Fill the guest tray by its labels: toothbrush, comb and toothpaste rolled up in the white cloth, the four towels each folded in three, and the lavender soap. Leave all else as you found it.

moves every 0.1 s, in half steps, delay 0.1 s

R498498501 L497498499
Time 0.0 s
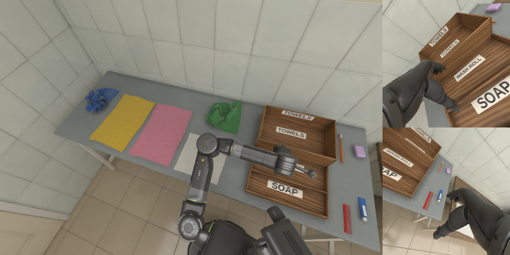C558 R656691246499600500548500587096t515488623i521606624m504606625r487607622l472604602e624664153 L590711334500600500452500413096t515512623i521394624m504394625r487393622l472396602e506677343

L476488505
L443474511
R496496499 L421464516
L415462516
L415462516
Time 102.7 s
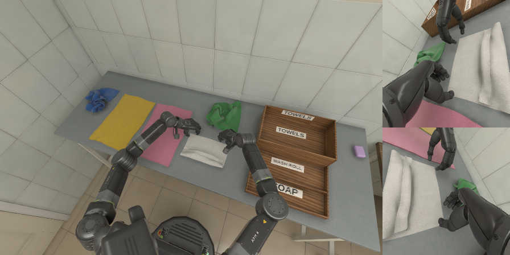C558 R530738376497600504444495583038t515521624i521573625m504573625r487574622l473576610e560687278 L484738393506600502403506476038t515480625i521427625m504427625r488426622l472424610e400704338

R501520496 L500520500
R501518496 L499518498
R499514496 L499514498
R499508498 L499510498
R497506499 L499508498
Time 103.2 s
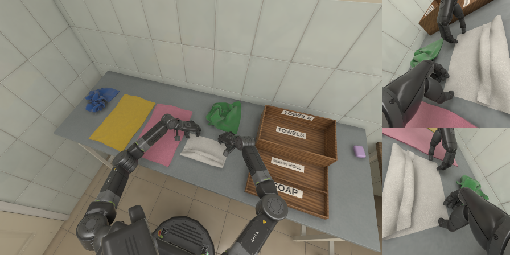C558 R530743375497600504444495583038t515521624i521573625m504573625r487574622l473576610e561689278 L484743394506600502403506476038t515480625i521427625m504427625r488426622l472424610e401706338

R499506496 L499508498
R499508498
hold
Lt501500500
Rt500500501
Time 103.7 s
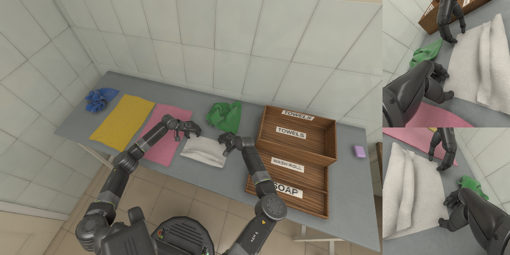C558 R530744375497600504444495583038t515520624i521573625m504573625r487574622l473576610e560689278 L485743394506600502403506476038t514480625i521427625m504427625r488426622l472424610e402706337

hold
Rr500497500l500498500 Lt501498500i500501500r500503500l500502500
R499508498t501507499i500496500m500497500r500493500l500494500 Lt501493499i499503499m500502499r500506500l500506500
R498508501t500504500i500497500r500496500l500499500 L502506499t501486498i499507499m500504499
Rt501508499i500497500r500496500l500496500 L504506499500500500500t502476494i499512497m500506498
R496508501t500499500l500500499 Lt502478494i500511498m500506499r500502500l500502500
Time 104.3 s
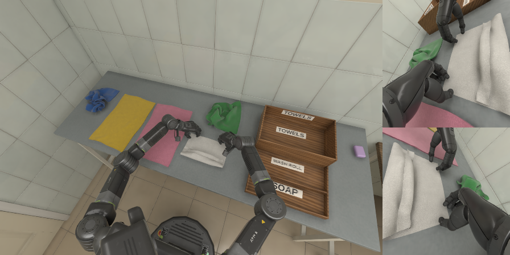C558 R530744376497600504444495583031t515524624i521570625m504571625r487569622l473573610e560689279 L485744394505600502403505476021t515467622i520434624m504430624r488432622l472430610e402706338

Rt500501500m500499500r500498500l500496499 L502502499t502479492i500512497m500508498r500504500l500504500
R496506499t500509498i500494499m500497499r500497500l500496500 L502498499t502484493i500511497m500508499r500505500l500505500
R496506499t500501501i500497500m500497500r500498500l500497500 L502498499t498518507i500492503m500497502r500502500l500502500
R496506501t500503501i500496500m500495500r500497500l500497500 L502498499t498519508i500495503m500499503r500501500l500501500
R496504501t500500501i500497500 L502498499t499512505i500496502m500497502r500503500l500503500
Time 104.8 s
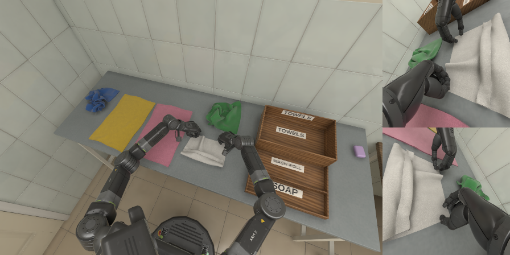C558 R530744376497600504444495583023t515528624i521566625m504567625r487565622l473567609e559689280 L486744394506600502403506476011t516462622i521438625m504435625r488436622l472434610e403706337

Rt500503500i500496500m500495500r500497500l500497500 L502502499t500495499i500504499m500503500r500505500l500505500
R496508501t500501500i500500501m500499500r500496500l500496500 L502502499t502484494i500510497m500506498
Rt501509498i500497499m500498499r500496500l500496500 L504502501t503476490i500513495m500508497
R496506501t500501500i500497500m500497500r500496500l500498500 L504500501t503478489i500512495m500507497r500502500l500502500
R496506501t500503501i500495500m500496501r500494500l500496500 L504498499t502483492i499511496
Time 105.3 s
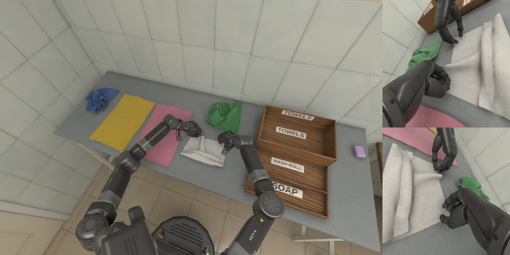C558 R529744377497600504444495583013t515534623i521561625m504563625r487560622l472562609e558689280 L487745394505600502403506476000t516450618i521443623m504443622r488441622l472439610e404706337

R496504501m500496501r500494500l500495500 L504498499t499513506i500497502m500498503r500503500l500505500
R496506501t500502501i500495500m500495500r500494500 L504498499t499511506i500499502m500499503r500505500l500506500
R496506501t500504500i500494500m500494500r500494499l500495500 L503500501t500508505i500501501m500500502r500505500l501507499
Rt500505500i500494500m500494500r500494499l500495500 L503500501t500501502i500502501m500503501r500505500l501507499
R498506501t500505500i500494500m500494500r500494500l500495500 Lt500499501i500504500m500504500r500505500l500506500
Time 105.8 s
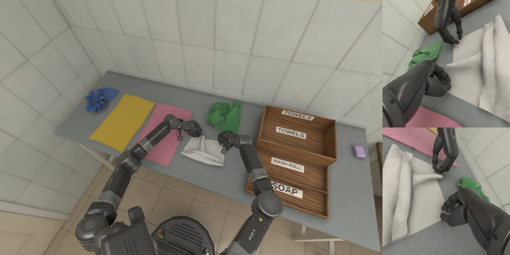C558 R528744378497600504444495583003t515537624i521554626m504555626r487551621l472555609e557689281 L488744394505600502403506476000t516458624i521443625m504443625r488447622l473447609e406705338

Rt500504500i500494499m500494499r500496500l500495500 L499504498t499497500i500504500m500504500r500505500l500504500
Rt500504500i500494498m500494499l500495500 Lt499496500i500505500m500505500r500505500
Rt500505500 Lt500496500i500505500m500504500
Rt500505500i500496499m500497500 Lt500496500i500506499m500505500
Rt500507499 Li500507498m500505500
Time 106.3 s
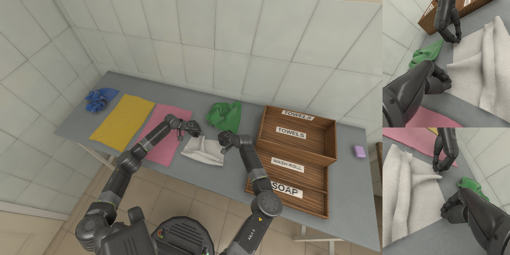C558 R528744378497600504444495583000t515540625i522551626m504548625r487547622l472549609e557689281 L488744394505600502403506476000t515457625i521447626m504449626r488453622l472451609e406705338

R500498500t500507499i499497499m500499500 L500500500t501489495i499508497m500503498
Rt501515494i498492497m501495498 Lt502474489i498516494m501507496
Rt503526488i498486494m501492496 Lt504462481i497522490m501510494
Rt505533483i498483492m501490494
Rt505532484m501491495
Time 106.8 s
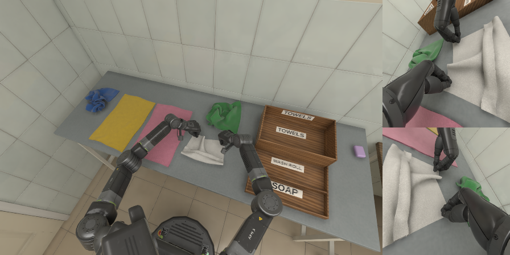C558 R528744379497600504444495583000t514543625i520550625m504547626r487547621l472549609e557689281 L488744395505600502403505476000t514452624i522448626m503452625r488453622l472451609e406705338

R499498496t506534482i499481491m501490494
Rt505533483 Lm503509496
hold
hold
hold
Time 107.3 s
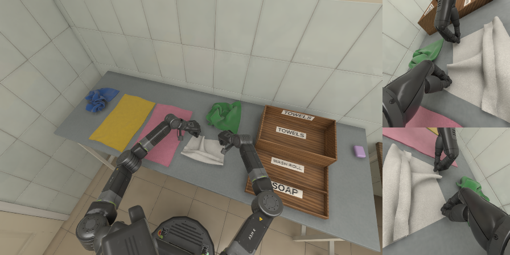C558 R528744378497600504444495583000t514546624i521551626m505547626r487547621l472549609e557689281 L488744395505600502403506476000t515451624i522447626m506452625r488453622l472451609e406705338

Lm499509495
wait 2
R499500498504500501500 L497500497501500496500
R499502496508500504500t505531483i498480490m500490494 L497502497502500493500t504469483i496521491
Rt504522489i499488495m500496496r500503500l500503500 L495502497t503479489i497516493m498505496r500497500l500497500
R500502494t502508496i499493497m500500498r500504500 L495502497t501493496i497510496m498502498
R500502494t500492500i500504499m499508500r500511501l500509500 L493502498t500510500i499496500m499493500r500493500l499492500
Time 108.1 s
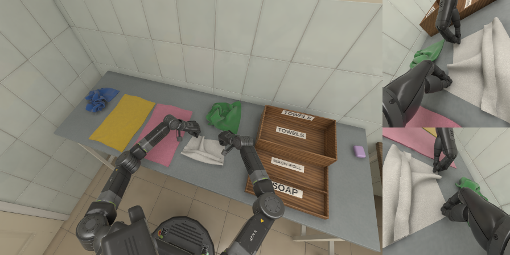C558 R528744378495600507444491583000t515546624i522553626m505548625r487548621l472550609e559691279 L488744394508600503403509476000t515451624i523447626m505452625r488452622l473450609e404706337

R503500495t500494501i499500499m499504500r500504500l500504500 L493502498t501506501i499503499m500497501r500498500l500497500
R503500495t500488501i500508500m499508500r500507500l500507500 L493502498t500510501i499497499m500492501r500493500l499494500
R502500493t500491502i499502500m499504501r500502500l501503500 L493502498t500507501i499500498m500495501r500497500l500498500
Rt500484501i500507500m500508501r500508500l501507500 L493502498t500512501i499490499m500492500r500492500l500493500
R502502493t500489501i500501500m500503501r500503500l500503500 L493500498t500508501i500498499m500498500r500498500l501498500
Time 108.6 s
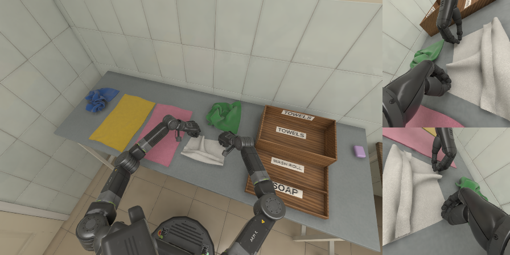C558 R529744377495600507444491583003t515539624i521558626m504556625r487557622l472558609e560690279 L487744394509600503403509476000t515458623i521445625m504445625r488445622l472443609e402707337

R502502493t500484500i500506500m500507500r500507500l500508500 L491500499t500514501i500494500m500494500r500493500l500493500
R504502492t500489501i500502500m500502500r500502500l500503500 L491502499t500512501i500499500r500496500l500496500
R504502492t500485500i500507500m500507500r500507500l500508500 L493502498t500517501i500493501m500491501r500491500l500491500
R502502493t500490501i500503500m500503500r500503500l500503500 L492502496t500513501i500497500m500496500r500497500l500497500
R502504493t500486500i500508500m500508500r500508500l500508500 L492502496t500517500i500493500m500493500r500493500l500493500
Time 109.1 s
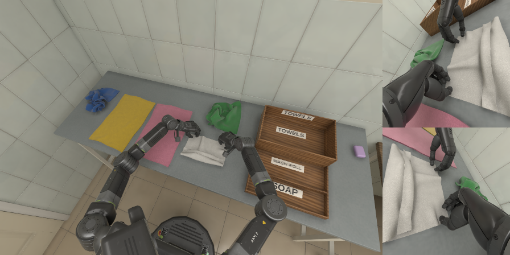C558 R530744376495600507445491583022t515526624i521563626m504563626r487564622l473566609e561690278 L486744394509600503403509476017t515469623i521438625m504438625r487437622l472435609e402707337

R502504493t500491500i500504500m500504500r500504500l500504500 L491504499t500511501i500497500m500497500r500497500l500497500
R501504491t500488500i500507500m500507500r500507500l500507500 L491504499t500515500i500492500m500492500r500492500l500492500
Rl500504500 Lt499513500
L493504498
R503504495 Lt498511501
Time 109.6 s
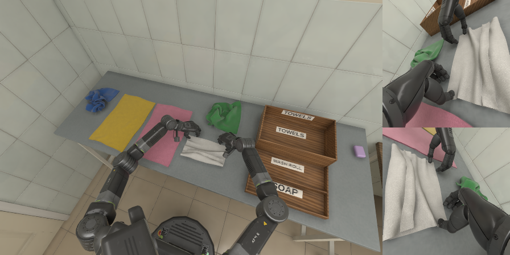C558 R530744375495600507444491583040t516518623i521573626m504573626r487574622l472575609e561690277 L485744394508600503403509476040t517482623i521428625m504428625r487427622l472425609e400707337

Rt498493501 Lt498508501
Rt498494501 Lt497507501
R503504497 Lt497506501
Rt498495502 Lt497505501
R503504497t497495502 Lt497504501
Lt496504501
R503504497t497496501 L496504501t496504501
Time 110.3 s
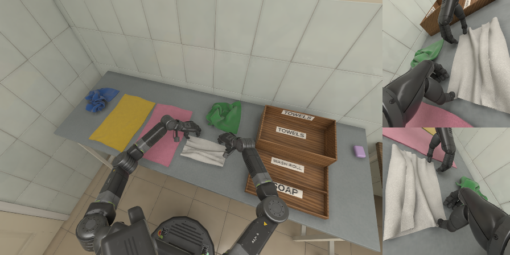C558 R530743375495600507444491583040t516518625i521573626m504573626r487574622l472576609e561690277 L484743394508600502403509476041t516483624i521427625m504427625r487426622l472425609e400707337

R503498497 L496498501t496503501
R503490497502500499500t496496500 L496488501
R503480497 L496480499t496502500
R499474498500502500500t499501499r500499500 L499476496499498498500t500498500r500501500l500501500
R496480499500512500500t502505499i500499500 L499482496500486500500t502495499l501500500
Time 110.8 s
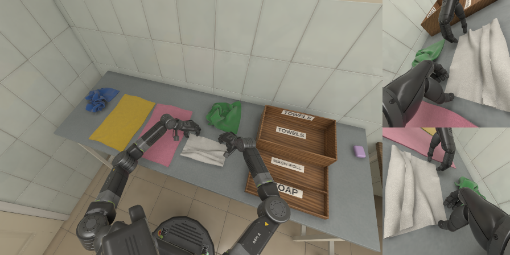C558 R531740375495600507445491583043t513515625i521573626m504573626r487574622l472576609e563689276 L484740394508600502404509475043t512484625i521427625m504427625r487426622l472425609e399706338

R496492499498526501500t502504499r500498500l500499500 L497490497499474503500i500499500l500501500
R496496499496532499500t502507499i500497499m500498499r500497500l500497500e504474499 L499496496499468503500t502492499i500502500m500501500
R497496499496534499500t501503500i500499500m500499500r500499500l500499500 L499496498499466503500t501498500i500501500
R497496499497534499500t501503500i500498500m500498500 L499496496497466503500t501495500i500502500
R498496501497534499500t501506499i500496499m500498499 L497496497497466503500t500501500m500501500r500501500l500501500
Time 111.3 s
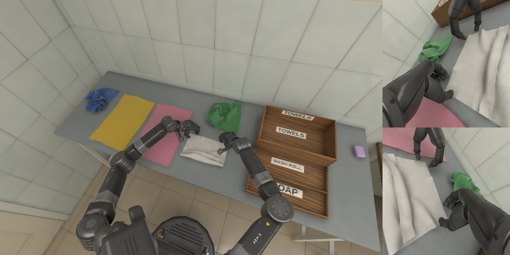C558 R530739375498600505470494595034t515522624i521571625m504572625r487572622l472574609e564683276 L484739393505600502414506449035t515477624i521428625m504428625r487427622l472425609e397707337

R496496501496534499500t500500501i500499500m500499500 L499496496499466503500
R496498499496534499500t500499500r500499500l500499500 L499496496499466503500t500501500i500499500r500501500
R496496499496534499500 L499496496497468505500i500501500m500501500
R497496499496534499500t499500500m500499500 L499496496497468505500t500499500r500501500l500501500
R497496499496534499500t500501500e484484517 L499496498499466503500t501496500i500502500
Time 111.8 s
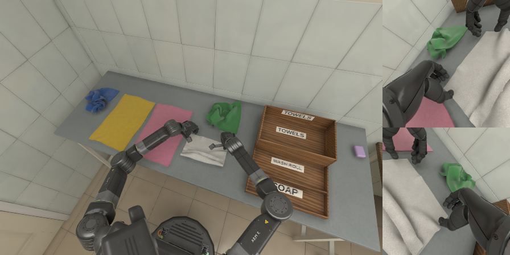C558 R530739375499600502498498600033t515523624i521570625m504571625r487571622l472574609e562680277 L483739393502600501431502427034t515477624i521429625m504429625r487428622l472426609e398707337

R497496499496532499500 L499496498499468503500t500499500i500501500m500501500
R498496501497518499500 L499496496499480503500e511492503
R498498501499506498500
Lt500501500
hold
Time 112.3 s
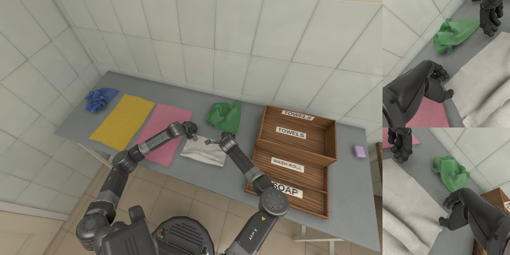C558 R530739376501600500516500599032t515523624i521570625m504570625r487571622l472573609e560677280 L483738393500600500446500416032t515476624i521430625m504430625r488429622l472427609e400706338

hold
hold
R497498497
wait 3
R499498498500488500500t500499500m500501500 L500500500500514500500i500499500m500499500
R499500498501474502500i500501500r500501500 L500500500500526500500t500501500r500499500l500499500
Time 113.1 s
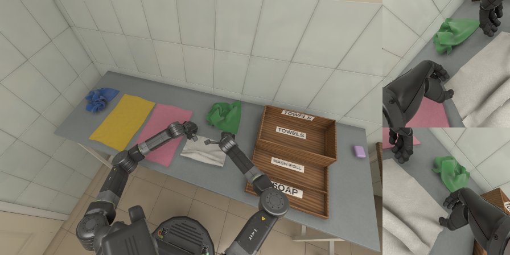C558 R529739375501600500515500599032t515523624i521570625m504570625r487571622l472573609e560677280 L483739393500600500445500417032t515477624i521430625m504430625r488429622l472427609e400706338

R499500498503470501500 L500500500501530497500
R497502499502470499500t500499500m500501500l500501500 L499500498501530497500i500499500
R497502499500468500500 L499502498500532500500t500501500
R497500499500468500500i500501500r500501500 L499502498500532500500m500499500r500499500l500499500
R499500498503470501500 L501500497501530497500
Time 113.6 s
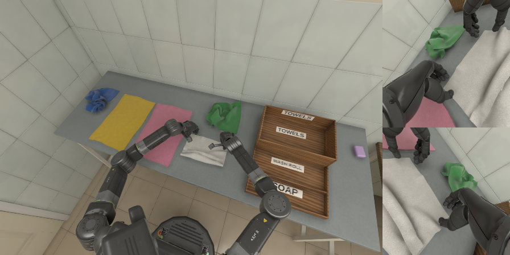C558 R529740375500600501486499599034t515522624i521571625m504572625r487572622l472574609e561680278 L484740393500600501424501435034t515478624i521429625m504429625r487428622l472426609e399706338

R499502498503470501500t500499500m500501500l500501500 L499500498501530497500t500501500i500499500m500499500
R499502498502470499500 L500500500499530498500
R497500499502468499500i500501500r500501500 L500500500499530498500t500501500m500499500r500499500l500499500
R497502499500468500500 L499502498500532500500
R497500499500470500500t500499500m500501500l500501500 L499502498502532499500t500501500i500499500
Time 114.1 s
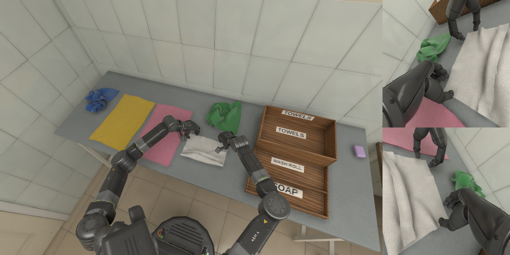C558 R529740376500600502462498592036t515521624i521572625m504573625r487573622l472575609e561684278 L484740393502600500410502457036t515478624i521428625m504428625r487427622l472425609e399705338

R497500499502470499500e487510512 L500500500501530497500
R499502498502472499500 L499500498499528498500
R499508498500482500500 L499506498500518500500
R499514496 L497512499
R499512496 L497514499
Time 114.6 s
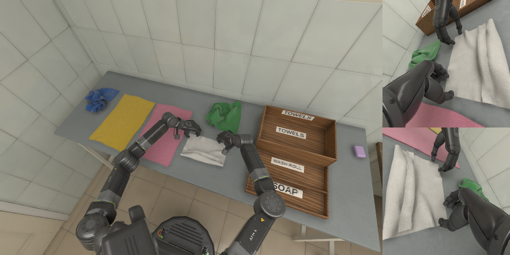C558 R529742376499600502440498580037t514521624i521573626m504574625r487574622l472576609e559687280 L484742393503600500402503481038t515479624i521427625m504427625r487426622l472425609e403704338

R499506498 L499508498
R499504498 L499506498
R499506498 L499506498
Rt501500500
L499506498t501501500
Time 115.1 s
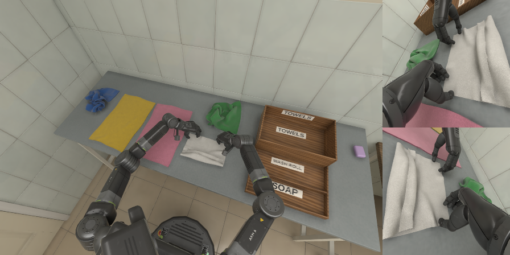C558 R529744376499600502440498580037t514521624i521573626m504574625r487574622l472576609e558689281 L484744393503600501402503481038t514479624i521427625m504427625r487426622l472425609e404705338

R499506498
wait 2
L497506499t502501501
Rt501499501
Ri500499500r500498500l500498500 Lt501500501r500502500l500502500
R497506499t501508499i500495499m500497499r500494500l500494500 L501506496t501490498i500505499m500503499r500506500l500506500
R495506497t501516496i500491498m500495498r500493500l501493500 Lt502482496i500510499m500506499
Rt502527492i499486497m500492498 L503508495t503472492i500515497m500508498
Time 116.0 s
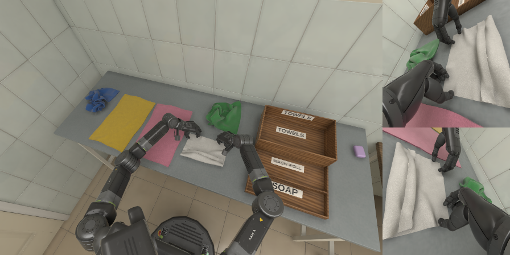C558 R528744376499600502440498580028t515526624i521568625m504571625r487569622l472571609e558689281 L484744393502600500402502481027t515472623i521431625m504430625r487431622l472429609e404705338

R495506497t502523493i499488497m500493498r500497500l500497500 L503504495t503476492i500513497m500508498r500503500l501503500
R495502497t502520493i500488497m500492499r500497500l500497500 L500502494t502481492i499512496m500508498r500505500l501505500
R495500497i500491497m500493499r500496500l500495500 L500500494t500492497i499507498m500506499r500506500l500506500
R495500497t501508497i500492498m500495500r500495500l500495500 Lt500495499i500506499m500504500r500505500
R495500497t500503499i500494499r500495500l500495500 L503500495t500498500i500505499m500501501r500504500l500504500
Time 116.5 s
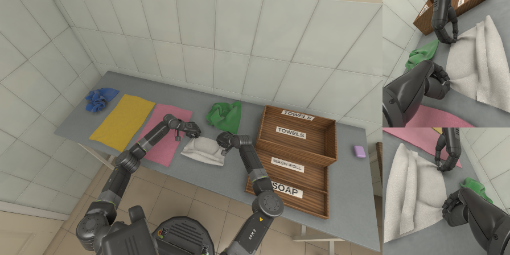C558 R527745376499600502440498580000t517547618i521559623m504560622r487563622l472564609e558689281 L485745393503600501402503481000t517454618i520440623m504441622r487438622l472436609e404706338

Rt500498502i500496500m500500501r500496500l500496500 Lt500502502i500503500m500500502r500504500l500503500
Rt499495503i500498500m500501501r500496500l500496500 Lt499506503i500502500l500503500
Rt499493504i500499501m500501502 Lt499508503i500500501m500499501
Rt499493503i500500501r500497500l500498500 L497502499500500500500t499507503m500499501r500502500l500503500
R499502498500500500500t500494502i500501501l500498500 Lt499506502i500498501
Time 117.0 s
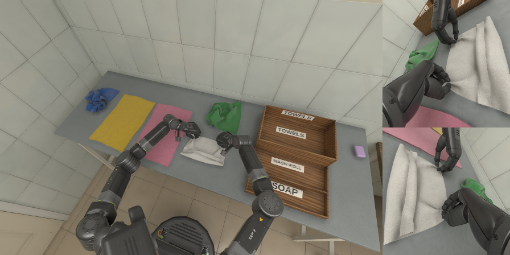C558 R527744376499600502440497580003t516540622i521557624m504560624r487557622l472559609e558689281 L486744392503600501402503481004t516461622i521442624m504441624r487442622l472440609e404706337

R499502498m500500501r500498500l500498500 Lt500505502i500497501m500498501
Rt500496502 Lm500499501r500501500
Lt500505502
Ri500501501 Lm500499501
Rr500499500l500499500
Rr500498500
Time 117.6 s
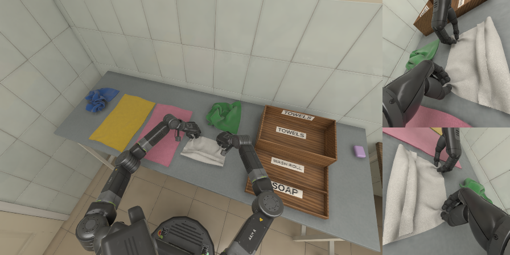C558 R527744376498600502440497580005t516538623i521558625m504559625r487554622l472556609e558689281 L486744392503600501402503481008t516462623i521439625m504440625r487444622l472442609e404706337

Rl500498500 Lt500505501r500501500
Rm500499500
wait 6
Rt500502500i500497500m500499500 Lt500499500i500502500m500501500
Rt501512495i500492497m500496498 Lt501488496i500508498m500504499
Rt503524489i499486494m500493497r500499500 Lt502477491i500513496m500507498
Rt503527486i499485493m500492496l500499500 Lt503474488i500514494m500507497l500501500
Rm501494498 Li499513495m500505498r500501500l500502500
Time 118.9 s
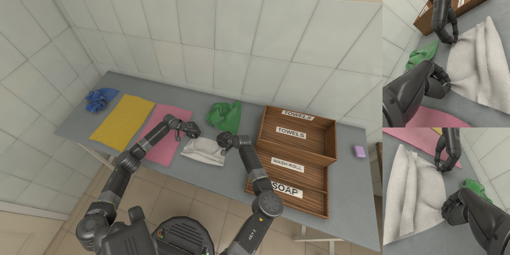C558 R527744376498600502440497580000t515544621i521555624m504555623r487553622l472555609e558689281 L486744392503600501402503481000t516457621i521444624m504444624r487445622l472442609e404706337

Rt504517491 Lt503479489m500505498r500502500
Rm501494498r500499500 Li499514494l500502500
Rt504517491i499486494l501499500 Lt504479489i499515494r500502500
Rm500493498 Li499516494m501506498l500502500
Rr500499500 Lt504479489
R499500496l500499500 L497500499t504478489r500501500
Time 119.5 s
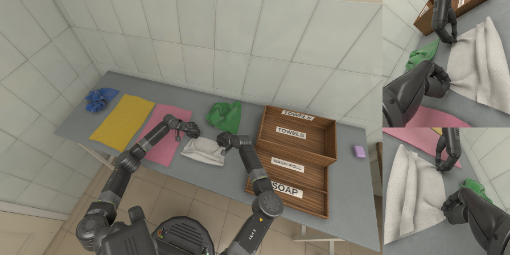C558 R527744376498600502440497580000t515551619i522553624m504554624r487552622l473553609e558689281 L486744392503600501402503481000t515455621i520444624m504446623r487447622l472445609e404706337

R499496496t504517491i498485494m501493497r500499500 L497496497r500501500l500501500
R499490496l500499500 L497490497t504477488i499517493m500506497
R498486494t504517490r500499500 L496486495r500501500l500501500
R498482494t504518490i496485493m500492496r500499500l500499500 L496482495m500507497
R498482494 L496482495
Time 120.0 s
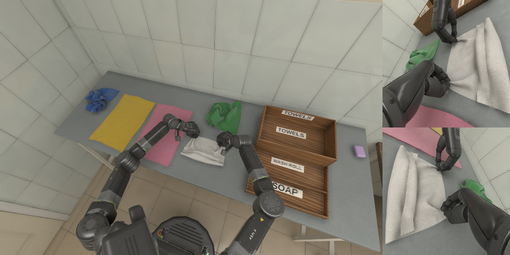C558 R527743375499600502440498580000t515551619i523552625m504554625r487550622l473552609e559688280 L485743392503600500402503481000t514454621i518443625m504446624r487448622l472447609e403705338

R499484496 L499484496r500501500
R497486497i503481492r500499500 L497486497t505477488
R497486497 L497484497
R498486494 L496484495
R498484492502500499500m502491496 L496484493502500499500i502519492l500501500e490492503
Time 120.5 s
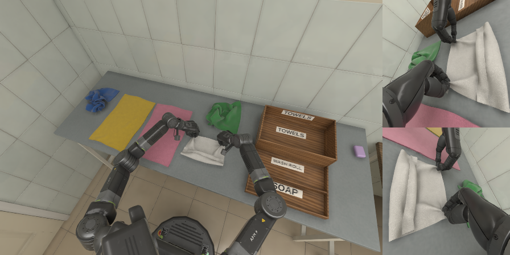C558 R527739375499600502440498580000t513551619i518555625m503555625r487549622l472552609e560686279 L485739391503600500402503481000t514454621i518443625m503447624r487449622l472447609e402704338

R496482489506500498500l500499500 L495482489506500498500
R495480485510500497500 L493480485507500496500
R493480483510500497500 L493482483509500495500m501507497
R493480483510500497500t505519490e517484482 L493482483510500497500t503477488r500501500
R493480483507500496500 L493480485510500497500
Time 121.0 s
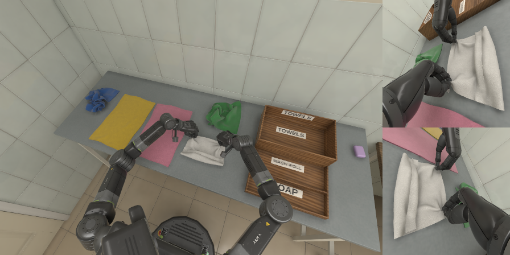C558 R526735372501600509440494580000t514551619i518556625m504555626r487549622l472551609e564684275 L484735389505600507402507481000t516453621i524444625m504447624r487449622l472448609e395704338

R495480485507500496500 L493482485508500498500m501507497
R493480485510500497500i502480492 L491482486507500496500l500501500
R494486487508500498500 L494486487505502496500i496519492
R497492490m501490495 L496492493504500499500m500508496
Rt506520489r500499500
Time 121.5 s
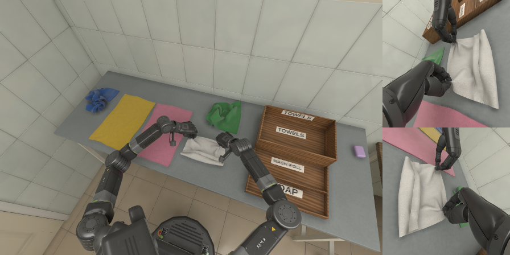C558 R525731369504599516440490579000t513550620i516556626m504555626r487549622l472551609e568681271 L482731386508599513402510482000t516453621i522443626m505447624r487450622l472449609e391705338

R499498498l500499500 Lt504477487r500501500
hold
Ri503480491
hold
hold
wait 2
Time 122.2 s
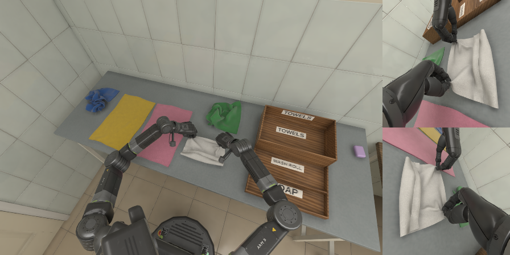C558 R525731369504599515440490579000t514550620i518555626m505556626r487548622l472550609e568681271 L482731386508599514402510481000t515453621i521443626m504448624r487451622l472449609e391705338

hold
R496494493504500499500 L497492490504500499500
R493490485508500498500 L495488485508500498500
R494486481510500497500 L492488481509500495500
R494486481510500497500 L490488482509500495500
R493488483509500495500 L492488481508500498500
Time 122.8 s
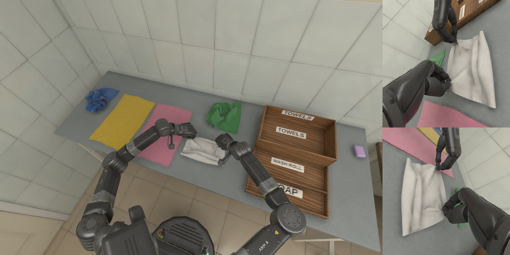C558 R524729366505598521439486578000t514550620i518555626m505556626r487548622l472550609e570680267 L481729383510598519403514482000t515453621i521443626m504448624r487451622l472449609e386706337

R493488483507500496500 L493488483508500498500
R493488483508500498500 L493488483510500497500
R493488483510500497500m500489494 L493488483509500495500
R492488481510500497500 L492488481509500495500
R492488481510500497500 L492488481510500497500
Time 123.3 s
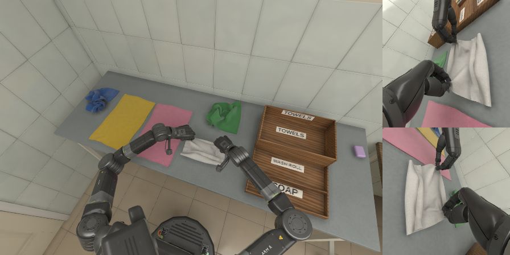C558 R523726363508595529439482577000t513550620i518555626m504556626r487548622l472550609e573679264 L480726379513596526403518483000t515453621i521443626m504448624r487451622l472449609e382707336

R492490481507500496500 L492490481508500498500
R492494481507500496500 L492494481508500498500
R492496481510500497500e508498485 L492496481510500497500
R492496480510500497500 L492496480510500497500
R491496478508500498500 L492496480509500495500
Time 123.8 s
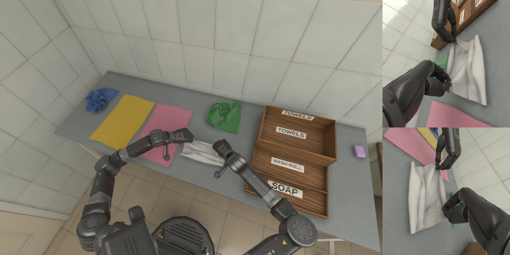C558 R521724358512592537438478575000t513550620i518555626m503556626r487548622l472550609e576679258 L478724374516592535404522485000t515453621i521443626m504448624r487451622l472449609e377709333

R492496480508500498500 L492496480509500495500
R492496480509500495500 L492496480508500498500
R492496480509500495500 L492496480508500498500
R492496480510500497500 L492496480510500497500
R492496480510500497500 L492496480510500497500
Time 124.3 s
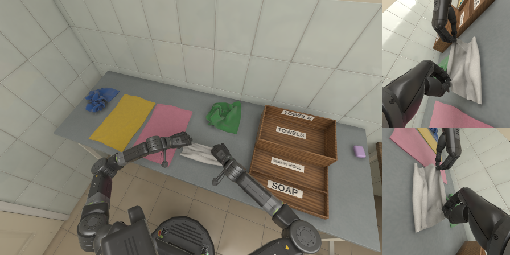C558 R519724353514589544438474573000t513550620i518555626m503556626r487548622l472550609e577682254 L476724370519589542404526487000t515453621i521443626m504448624r487451622l472449609e372711331

R492500480507500496500 L492500480509500495500
R492506480507500496500 L492506480507500496500
R492508480510500497500 L492508481508500498500
R492508481510500497500 L492508481510500497500
R492508481510500497500 L492508480510500497500e481506487
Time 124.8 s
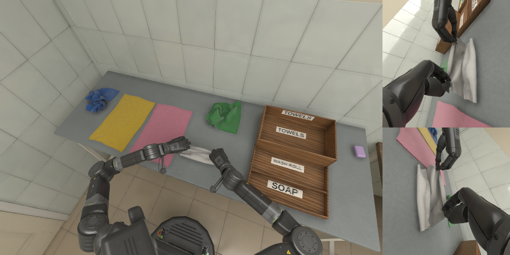C558 R517725349517585550437470572000t513550620i518555626m503556626r487548622l472550609e579685251 L474725365521585548405530489000t515453621i521443626m504448624r487451622l472449609e369714328

R492508480509500495500 L492508480510500497500
R492506480509500495500 L492508480510500497500
R492508480508500498500 L492508480509500495500
R492508480508500498500 L492506481509500495500
R492506481510498497500 L492506481508500498500
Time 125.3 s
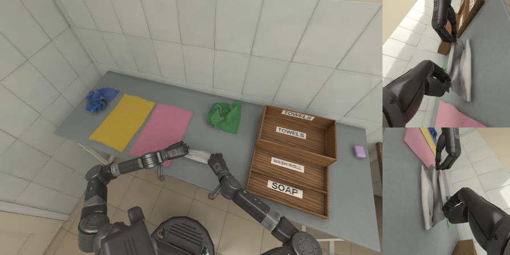C558 R515728343520579557436466569000t513550620i518555626m503556626r487548622l472550609e579691246 L472727360524579556406534492000t515453621i521443626m504448624r487451622l472449609e363718323

R495502489
R498500494 L498500494502500499500
L499500498
hold
hold
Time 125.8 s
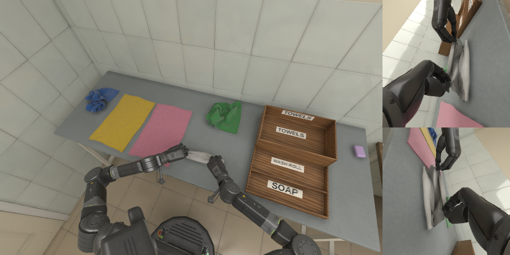C558 R515728342520578560435465567000t513550620i518555626m503556626r487548622l472550609e579693244 L472728359525578558407535493000t515453621i521443626m504448624r487451622l472449609e362719322

hold
hold
R500498500
hold
hold
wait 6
